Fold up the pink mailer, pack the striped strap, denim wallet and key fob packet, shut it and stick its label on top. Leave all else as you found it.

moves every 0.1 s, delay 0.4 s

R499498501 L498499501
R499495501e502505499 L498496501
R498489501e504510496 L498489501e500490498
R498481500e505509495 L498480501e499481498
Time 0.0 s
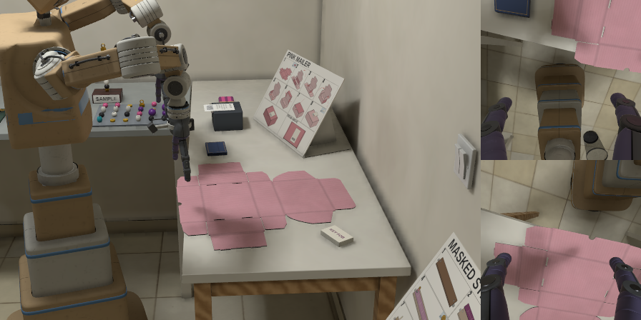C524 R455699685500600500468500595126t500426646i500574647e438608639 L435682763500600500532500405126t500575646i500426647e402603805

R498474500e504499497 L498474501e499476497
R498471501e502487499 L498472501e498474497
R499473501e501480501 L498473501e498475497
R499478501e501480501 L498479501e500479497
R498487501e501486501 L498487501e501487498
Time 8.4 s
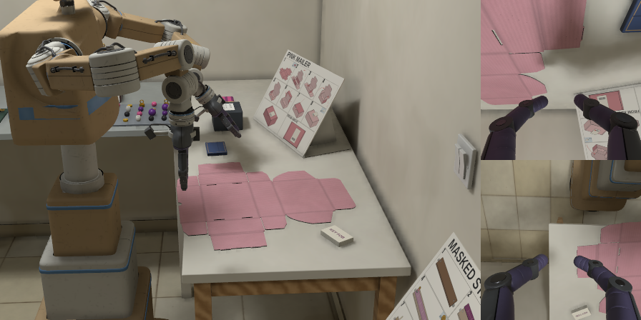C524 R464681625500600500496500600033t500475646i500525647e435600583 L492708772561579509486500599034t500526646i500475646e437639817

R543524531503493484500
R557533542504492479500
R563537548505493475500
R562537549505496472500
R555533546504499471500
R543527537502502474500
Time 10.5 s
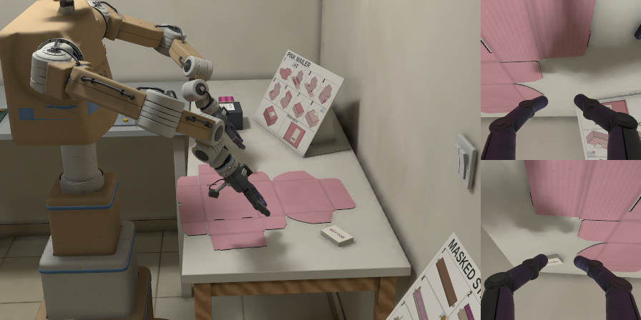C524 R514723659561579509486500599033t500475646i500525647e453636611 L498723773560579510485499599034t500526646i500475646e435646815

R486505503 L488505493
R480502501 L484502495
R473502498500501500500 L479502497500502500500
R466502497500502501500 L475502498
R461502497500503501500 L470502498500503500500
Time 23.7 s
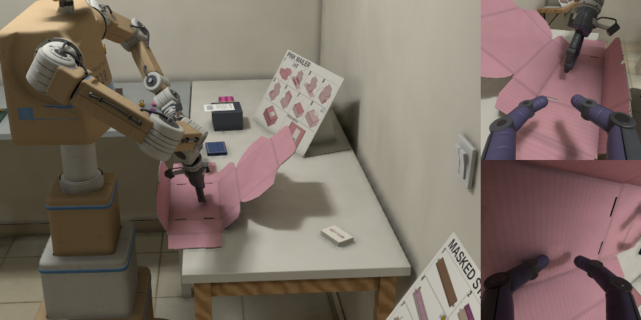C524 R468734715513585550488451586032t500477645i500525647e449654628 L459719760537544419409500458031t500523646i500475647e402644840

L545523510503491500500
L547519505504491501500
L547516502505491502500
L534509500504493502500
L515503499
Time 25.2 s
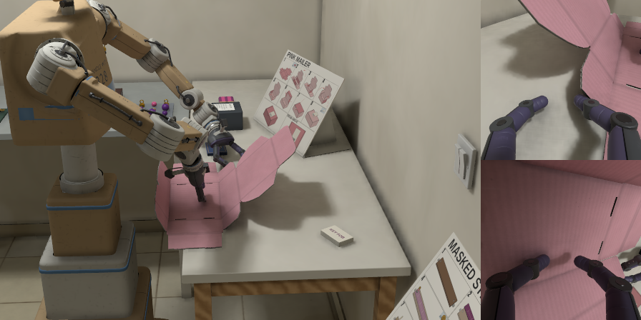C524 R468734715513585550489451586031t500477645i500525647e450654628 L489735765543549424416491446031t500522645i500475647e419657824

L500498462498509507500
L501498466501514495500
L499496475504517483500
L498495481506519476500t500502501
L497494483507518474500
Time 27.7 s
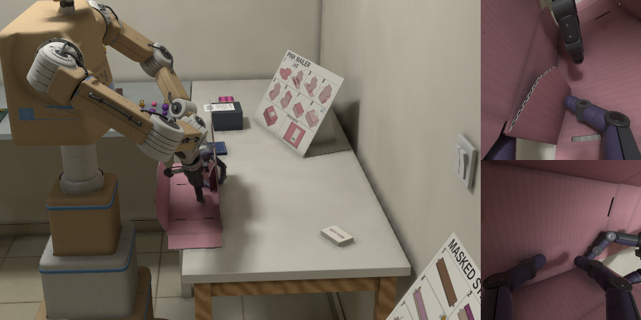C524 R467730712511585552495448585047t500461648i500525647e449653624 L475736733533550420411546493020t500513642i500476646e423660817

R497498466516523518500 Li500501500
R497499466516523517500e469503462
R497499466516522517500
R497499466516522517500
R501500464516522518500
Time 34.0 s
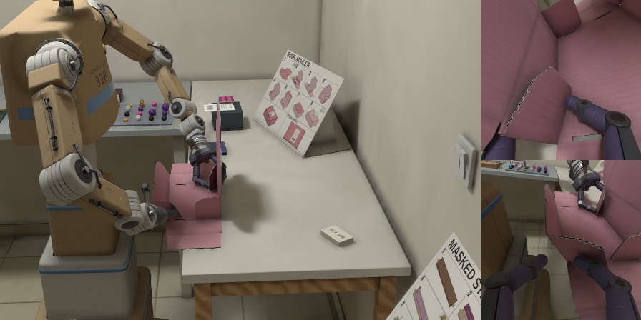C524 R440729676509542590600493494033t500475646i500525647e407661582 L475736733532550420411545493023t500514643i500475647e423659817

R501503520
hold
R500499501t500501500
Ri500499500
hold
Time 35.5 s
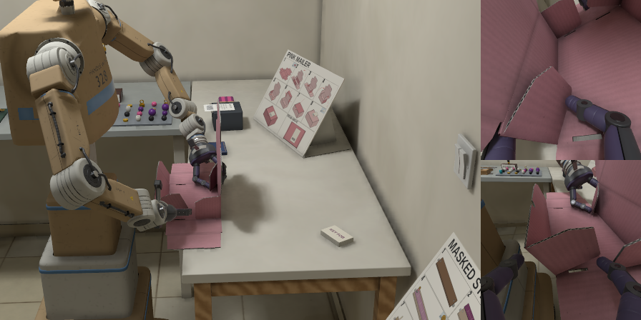C524 R444732675511543590599500488107t500439645i500563646e406660581 L474736733532550420411545493023t500514643i500475647e423660817

R487520459505520499500
R504526466506518499500
R514526482505512499500
R519519500503507499500
R520508513
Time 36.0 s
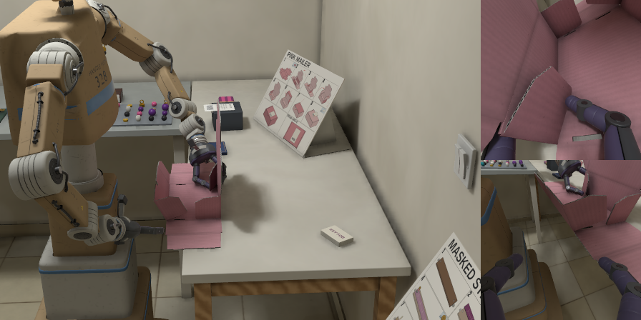C524 R428735655534543584593498463100t500441646i500558646e388654574 L474736733532550420411545493023t500514643i500475647e423660817

R515501515
R508498509
hold
R499499500
hold
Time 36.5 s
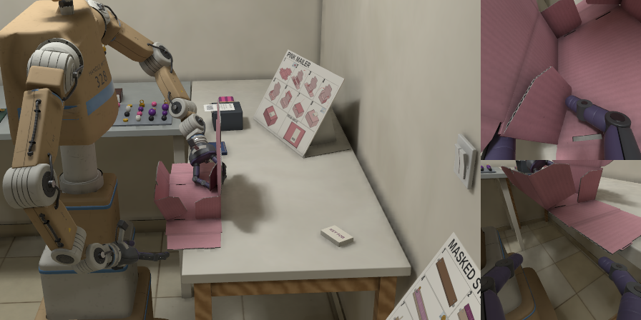C524 R436744651547538580586500450100t500441646i500558646e387663580 L474736733532550420411545493023t500514643i500475647e423660817

R500491504500500494500
R502475510500501484500
R505463517500501475500
R507461522499500470500
R507466528498499468500e499512510
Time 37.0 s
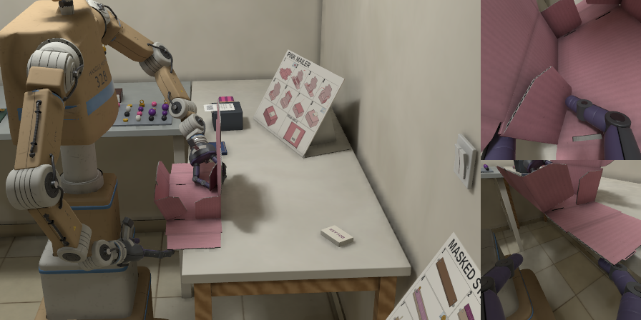C524 R437743653548537580586498449100t500441646i500558646e387663580 L474736733532550420411545493023t500514643i500475647e423660817

R506471533496499468500
R508478536493497471500
R510484536490494477500
R516489532489491485500
R521494525489489494500
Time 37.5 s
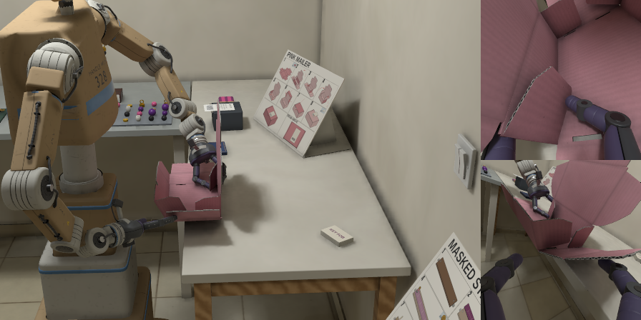C524 R441725664560512579574455451100t500441646i500558646e384667583 L474736733532550420411545493023t500514643i500475647e423660817

R522496519487486500500
R519495517482483503500i500500501
R514495516478481504500
R508497516477479504500t500502501i500499501
R506499515477480508500
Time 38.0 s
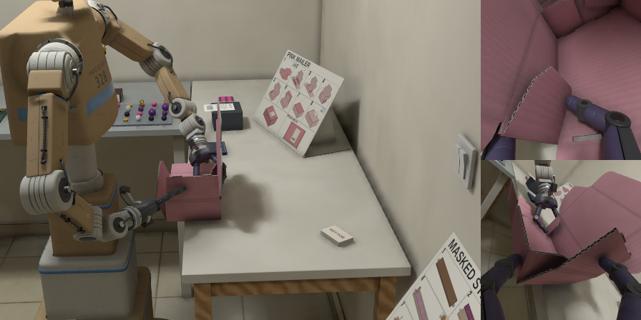C524 R449721679549514586568432472102t500440645i500558646e395668585 L475736733532550420411545493023t500514643i500475647e423660817

R506502514477484515500t500507501i500491501
R507505512475491518500t500508501i500490501e551487520
R507507510473497518500t500509501i500489501
R506507508471502516500t500510501i500489501
R505507506470506514500t500510501i500491500
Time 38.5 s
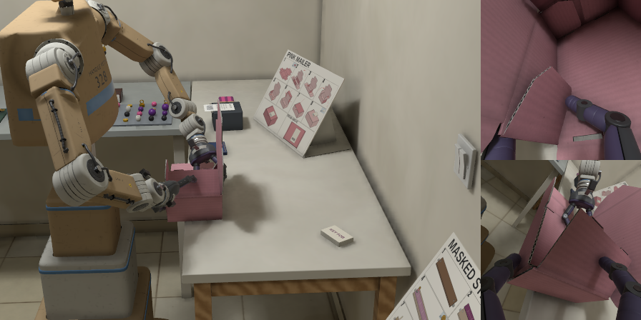C524 R453721687517550585577440521101t500440646i500558647e416659584 L475736733532550420411546493023t500514643i500475647e423660817

R504505504475506510500t500507500i500495500
R503502502486504505500t500505500i500499499
Rt500503500i500502500
Rt500502500i500504500
Ri500505500
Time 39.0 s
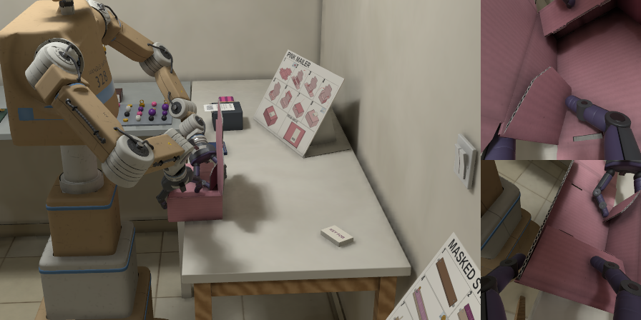C524 R455726690501584554589475538083t500446647i500546648e439655601 L475736733532550420411546493023t500514643i500475647e423660817

R498500498499501501500t500501500
R494501496499500502500t500499500i500506500
R492501495t500496500i500507500
Rt500495500i500506500
Ri500504500
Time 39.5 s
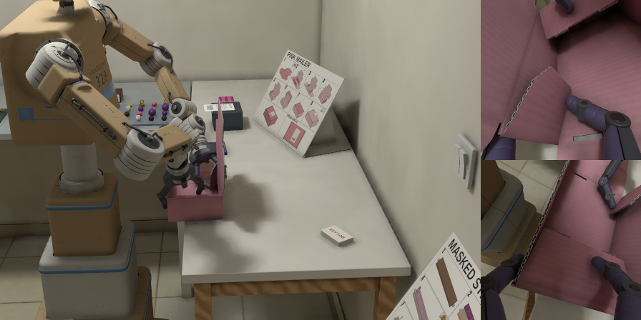C524 R455726690500587550589477539088t500446646i500550647e441654604 L475736733532550420411546493023t500514643i500474647e423660817

Ri500502499
hold
hold
R499499494493490497500
R500498490487479493500
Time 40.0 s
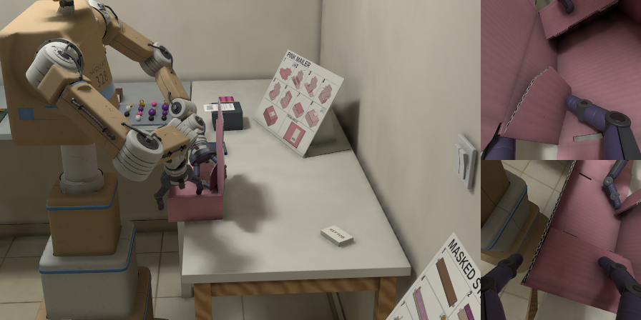C524 R453726689499587550590479539101t500441646i500559647e440655603 L475736733532550420411546493023t500514643i500474647e423660817

R502497489484473490500
R504497490484474490500i500496501
R511497494484482492500e523481533
R518496500486493495500i500495502e523478536
R522496506491510498500i500495502e518481532
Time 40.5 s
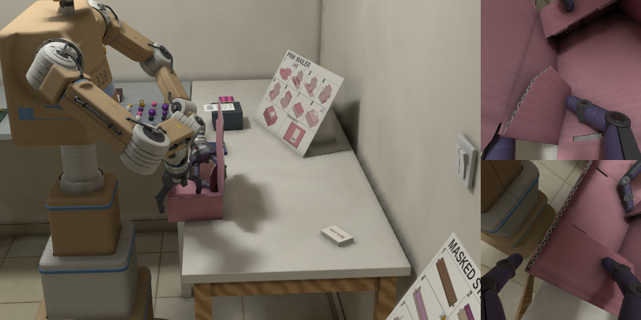C524 R453726685497593537576478561104t500441646i500562645e446651608 L475736733532550420411545493023t500514643i500474647e423660817

R519498510496521501500i500496501
R511499507499518502500i500496501
hold
hold
Ri500498500
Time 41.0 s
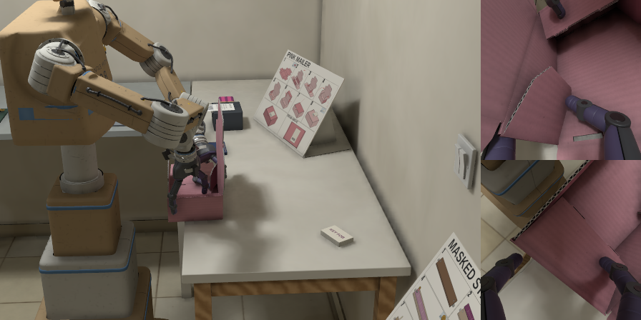C524 R462725686502598519573486567101t500441646i500559647e454643622 L475736733532550420411546493023t500514643i500474647e423660817

R499500500499500500500t500505500i500494500
R501503500496496499500i500497500e504494512
R502506501494492499500t500511501i500483501e507489520
R503508500492490497500t500521500i500467499
R503509499492490496500t500528498i500456494
R502505499495493497500t500524496i500461492
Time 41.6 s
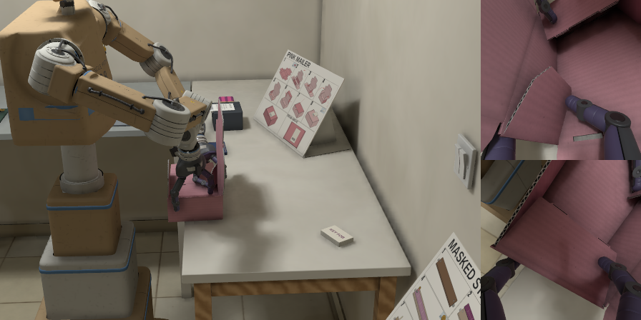C524 R463725687503598518577487562097t500443646i500557647e455642625 L475736733532550420411546493023t500514643i500474647e423660817

Rt500522495i500473492
R500499501t500515496i500494498
Rt500517497i500499501
Rt500512499i500504503
R500498503500498499500t500507499i500503502
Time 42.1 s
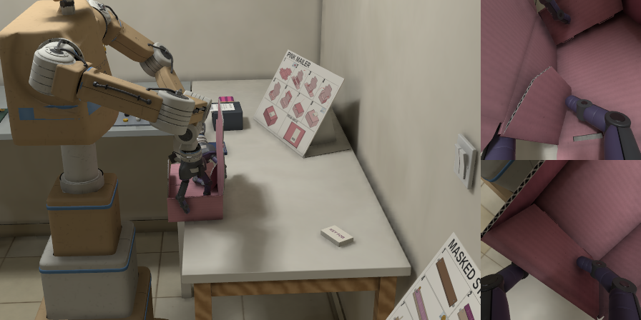C524 R465729686505600507566491574039t500465646i500520643e457640632 L475736733532550420411546493023t500514643i500474647e423660817

R500499504498487494500t500501499i500500499
R500501504496475488500t500498499i500498498
R500501503497469485500i500498498
R500500501498466484500t500499500
R499499499499461486500e501494486
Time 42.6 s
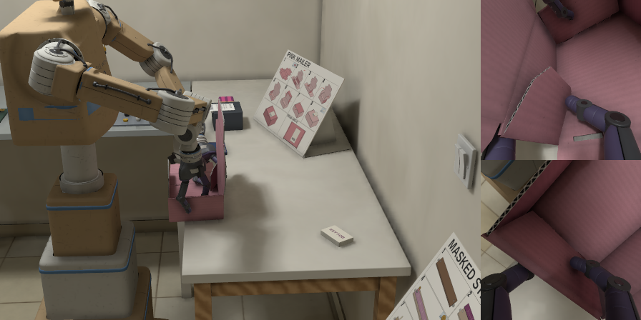C524 R465729686506600507564491577036t500468646i500520645e457640633 L475736733533550420411546492023t500514643i500474647e423660817

R497499498500458488500t500501500
R497499498500472493500t500504500
Ri500498500
hold
hold
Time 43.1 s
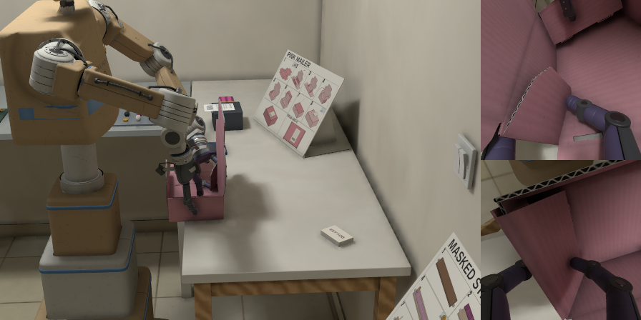C524 R466730688526596513504486599037t500466645i500520643e457638630 L475736733532550420411546492023t500514643i500474647e423660817

Rt500499501i500505503
Rt500509499i500492500
Rt500519495i500479493
Rt500525491i500467485
R499499500500500499500t500523491i500473486
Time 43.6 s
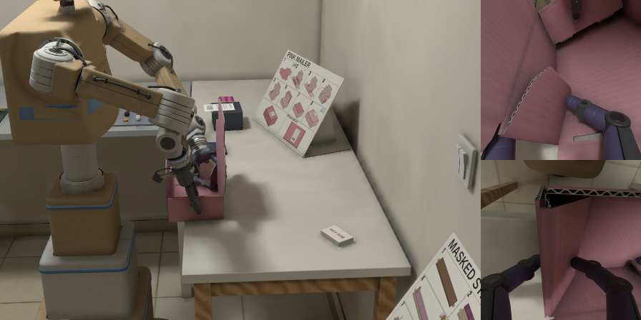C524 R465730687527595517487486598035t500469645i500521643e457637628 L475736733532550420411546492023t500514643i500474647e423660817

R499502502495501499500t500526490i500479490
R500506502488502498500i500481492
R500508502486502498500
R500509501487501498500t500523491i500478489
R500509499491501499500
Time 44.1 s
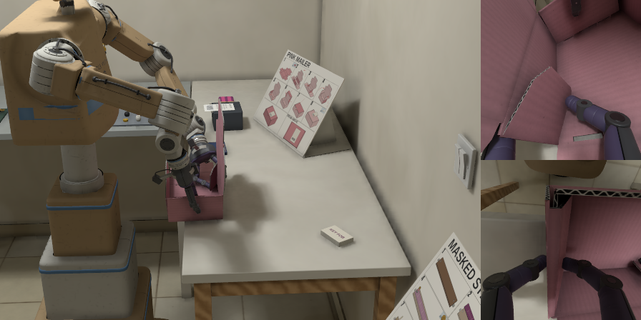C524 R465730686528595515488488599014t500477644i500508640e457638630 L475736733532550420411545493023t500514643i500474647e423660817

R500509498493501500500t500524491
R500509496
R500508495
R500508494500500500500
R500507494501500500500
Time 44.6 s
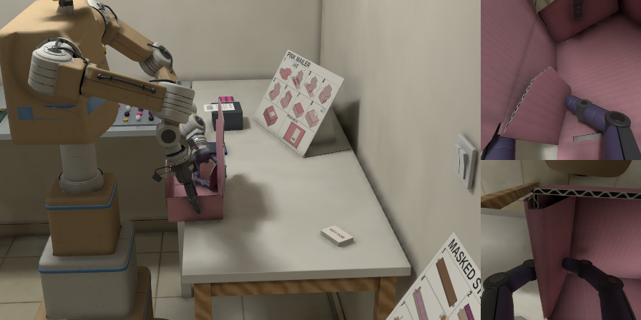C524 R465731687530595497490507599016t500476644i500509640e457638645 L475736733532550420411546493023t500514643i500474647e423660817

R500507493501499500500
R500506493502499500500
R500506493502499500500
R500505493502499501500e501499490
R500505493502499501500
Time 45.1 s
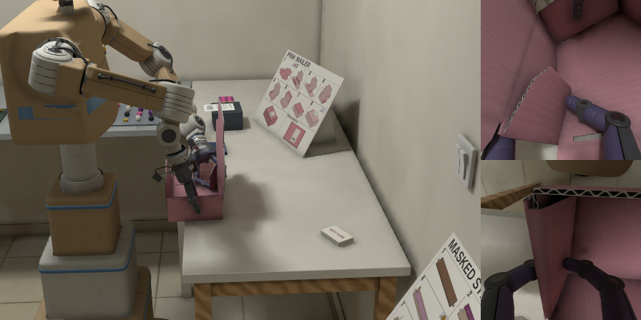C524 R465731686530595498490505599016t500478644i500510640e457638643 L475736733532550420411546493023t500514643i500474647e423660817

R500505493502499500500
R500504493502500500500
R500504493502500500500
R500504493
R501504493500500500500
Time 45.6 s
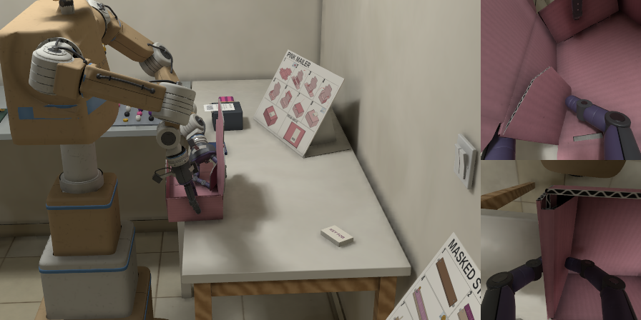C524 R465731686530595504489499599015t500480644i500512642e457637638 L475736733532550420411545493023t500514643i500474647e423660817

Rt500518492i500472486
hold
hold
R500503494500500500500
R500503494502500500500
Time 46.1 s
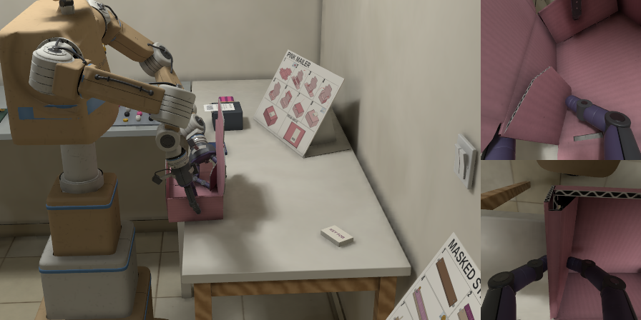C524 R465731685529595508489495599015t500482644i500513643e457637634 L474736733532550420411545493023t500514643i500474647e423660817

R500502494504500501500
R500502494504500501500
R500502495503500500500i500470484
R500502496502500500500
hold
R499502496501501500500
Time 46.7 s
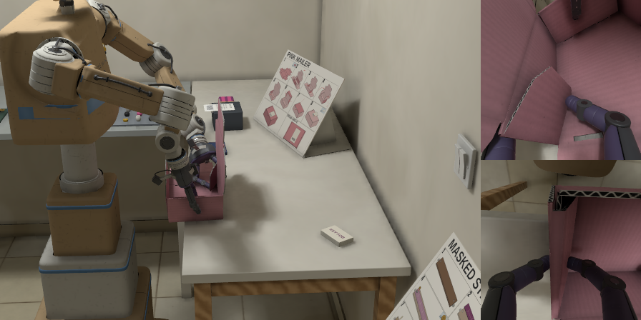C524 R466731685528595512489491599014t500483644i500514643e457637629 L474736733532550420411545493023t500514643i500474647e423660817

hold
hold
R500501496502500501500
R500501495503500501500
R500501495504500501500
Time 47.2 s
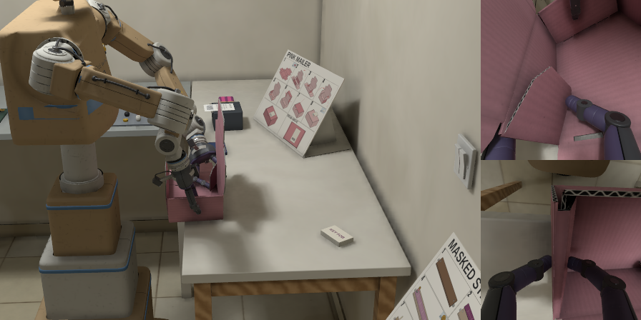C524 R466731684529595516489487599014t500483643i500514643e457638626 L474736733532550420411545493023t500514643i500474647e423660817

R499501495505500500500t500515494i500469483
R499501496504500500500
R500501496503500500500
Ri500468482
R499501496501501500500
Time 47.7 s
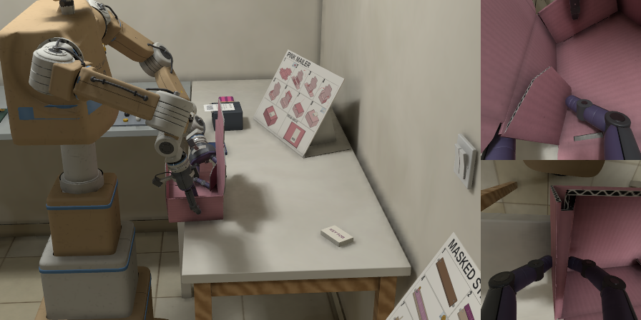C524 R466731684527594520489482598014t500483643i500514644e456638621 L474736733532550420411545493023t500514643i500474647e423660817

hold
hold
R500500497t500511496i500474487
Rt500504499i500491497
R500499497t500499500i500501500
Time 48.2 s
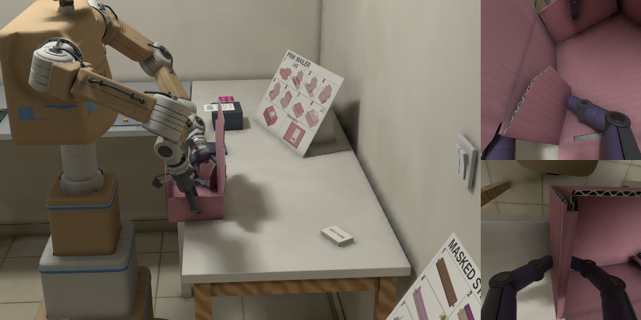C524 R466731684528593524489478597014t500484643i500515644e455639618 L474736733532550420411545493023t500514643i500474647e423660817

R499499497499500500500t500497500i500502500
R499502501492501500500
R499505505484501499500t500499500i500499499
R499507507479501498500
R499506507479501498500e501501567
R498503505486501498500
Rt500503500i500498500
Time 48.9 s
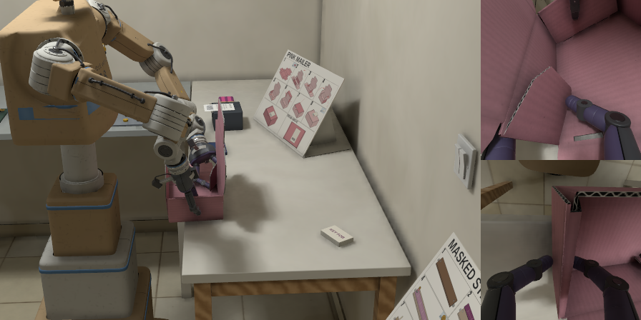C524 R466731684528594518489485598021t500481643i500519645e457639627 L474736733532550420411545493023t500514643i500474647e423660817

R499500500t500505499
hold
Rt500506498
Rt500502500
Rt500510497i500484495
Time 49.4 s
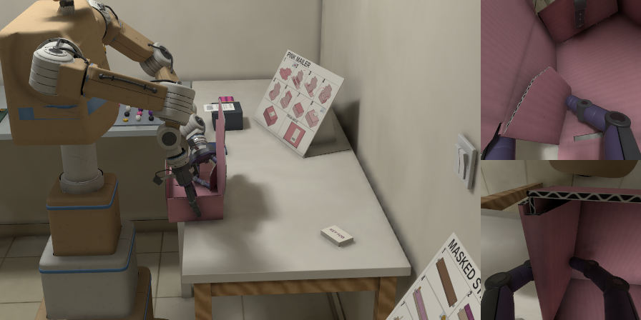C524 R466733686531595495490508599023t500478645i500518644e456639645 L474736733532550420411545493023t500514643i500474647e423660817

Rt500519493i500472488
Rt500523490i500469484
Rt500524490
R499499500503500501500t500525489i500472485
R498497500506499501500i500476487
R498496501508499501500t500522490i500482491
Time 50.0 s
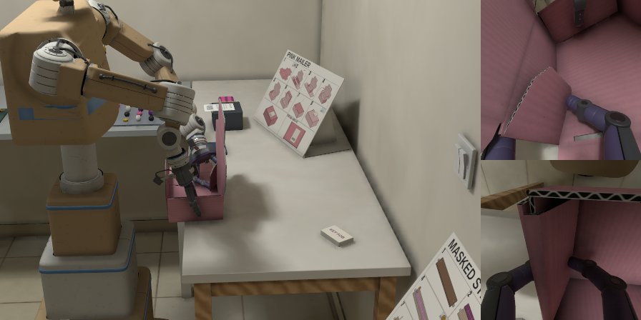C524 R466733685531595495490509599017t500480645i500513644e456639646 L474736733532550420411545493023t500514643i500474647e423660817

R499495500508499500500
hold
Ri500479488
hold
hold
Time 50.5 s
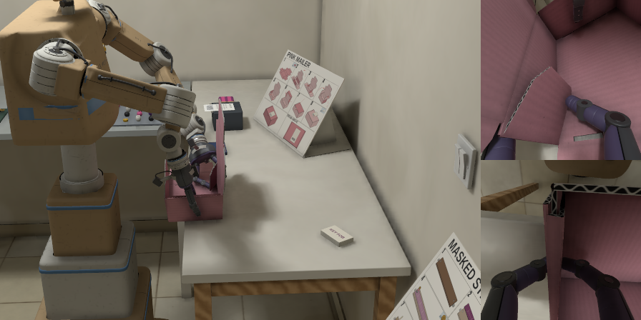C524 R465733684529596502489501599003t500486643i500506642e457639638 L474736733532550420411545493023t500514643i500474647e423660817

Rt500510496i500488495
R499496502t500501500i500499500
R499495502t500498500i500502500
R500492502501500500500t500497500i500504500
R499478500504499500500t500492500i500512501
R497463498506499500500t500491500i500515502
R494457500510499498500t500490501i500513503
R493462503512498496500t500497501i500508502
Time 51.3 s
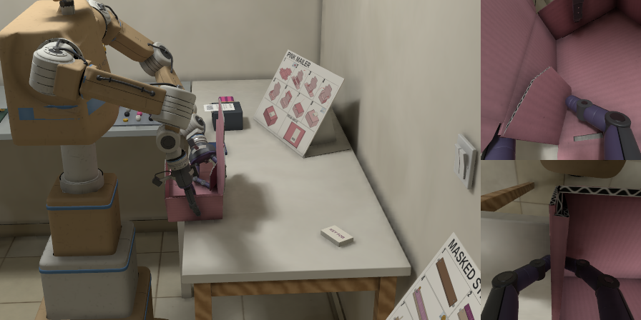C524 R465732685529595504489499599008t500483645i500508643e457638637 L474736733532550420411545493023t500514643i500474647e423660817

R492478507512498494500t500501501
R493494508511499493500i500502501
R495505505t500501500
R498508501e497508495
R499509500i500501500e498506497
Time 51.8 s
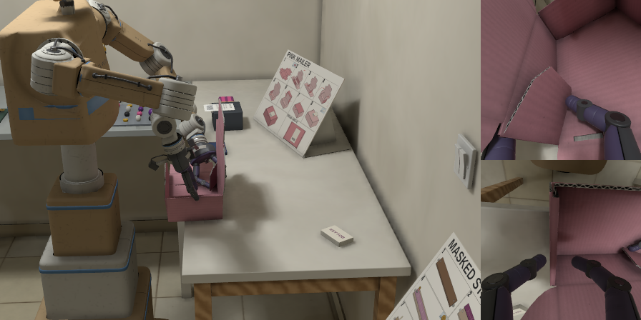C524 R464715686533592519486485598034t500473646i500523646e459630626 L474736733532550420411545493023t500514643i500474647e423660817

R498510500e498507497
R498509500
Rt500497502
Rt500496503
Rt500494504
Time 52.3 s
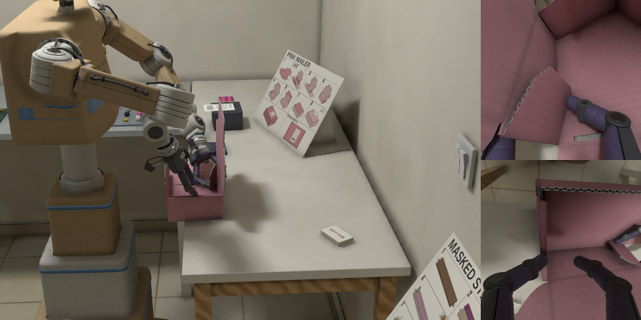C524 R463717688538589525485479597032t500476644i500525647e457634624 L474736733532550420411545493023t500514643i500474647e423659817

R497506503t500493505
R497499504
R497494504t500492505
R498498503t500493503
R499504501
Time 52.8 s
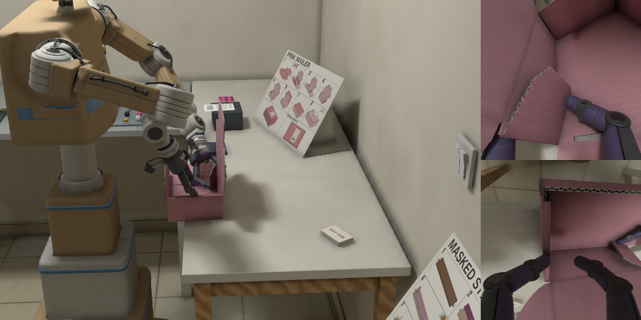C524 R463718688538589524485480597030t500478644i500525647e458634625 L474736733532550420411545493023t500514643i500474647e423660817

R498509500t500499500
R498511500t500499500
R498511501
hold
Rt500495502
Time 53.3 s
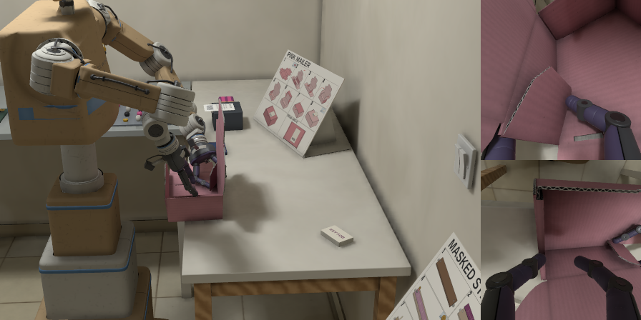C524 R463716689538589525485479597035t500473647i500525647e458633625 L474736733532550420411545493023t500514643i500474647e423660817

R497509504
Rt500494502
R497507503t500494503
R496502503t500494503
R496495503t500494504
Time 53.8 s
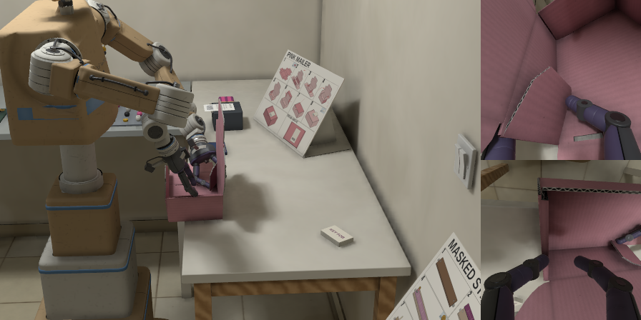C524 R463717688539589524485481597032t500476645i500525647e458634626 L474736733532550420411545493023t500514643i500474647e423660817

R497490504
R497487504
R498490503t500503499
R498495501t500504498
Rt500504498
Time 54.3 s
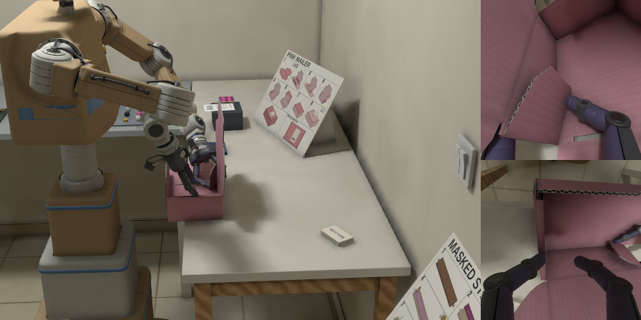C524 R463715689537589525485479597038t500470648i500525647e458633626 L474736733532550420411545493023t500514643i500474647e423660817

hold
hold
hold
R499499498
hold
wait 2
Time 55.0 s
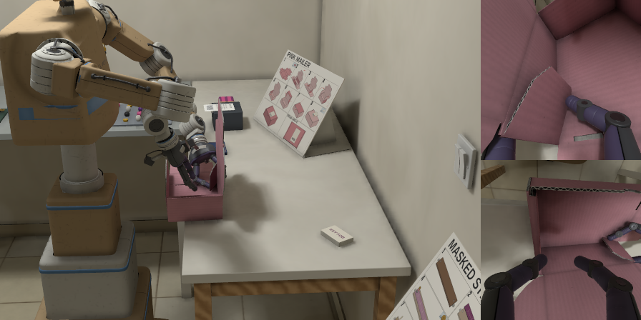C524 R462713690537589526485478596034t500474646i500525647e459631627 L474736733532550420411545493023t500514643i500474647e423660817

R499503497
R499508494
R499510494
R499510497
R499509499
R499509500
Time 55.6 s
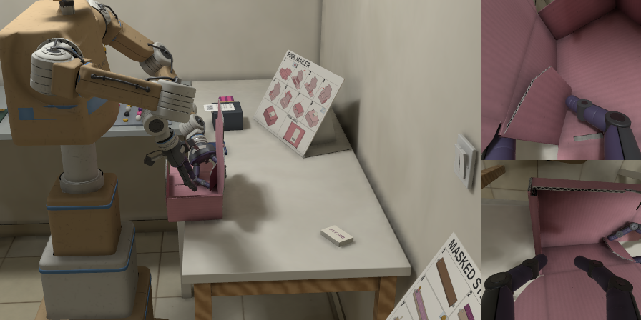C524 R463714690537589526485478596034t500474646i500525647e458632625 L474736733532550420411545493023t500514643i500474647e423660817

R498509501
hold
Rt500495503
R500499500500500500500t500493503 L500499500500500500500
Rt500492504
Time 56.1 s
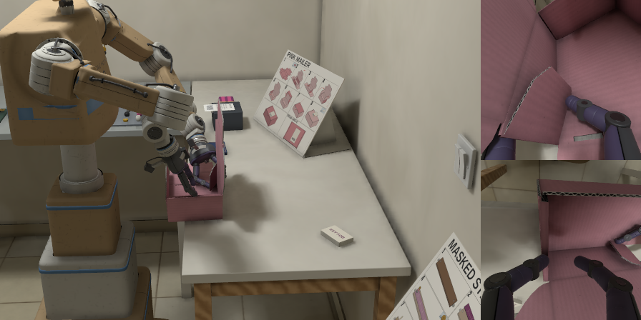C524 R463717688538589525485480597031t500478644i500525647e457635624 L474736733532550420411546493023t500514643i500474647e423660817

Rt500492503
Rt500498501 Lt500507502
hold
R496494501502500501500t500502500 L497503499t500510502i500499500
R495486503503499502500 L496505498501500501500t500512503
